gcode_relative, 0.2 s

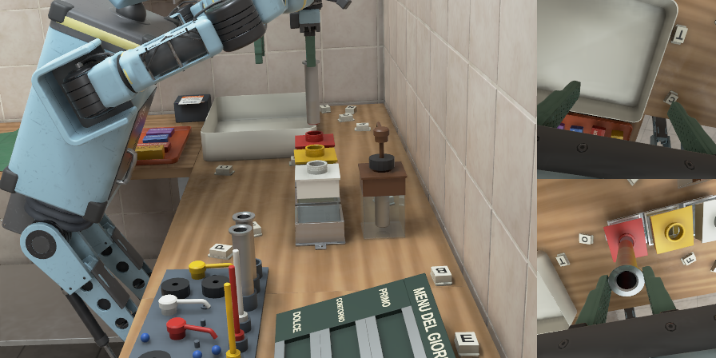R 521 -4 348, 0 0 -100, -1 -100 0, 40. L 383 404 291, 0 0 -100, -2 -100 0, 110. Base. Camera 481 -1792 684, -4 94 -33, 100 2 -6

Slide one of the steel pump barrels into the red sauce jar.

T1 G91 G1 X0.1 Y0.3 Z-3.1 A0.0 B-0.1 C-0.1 S30.5
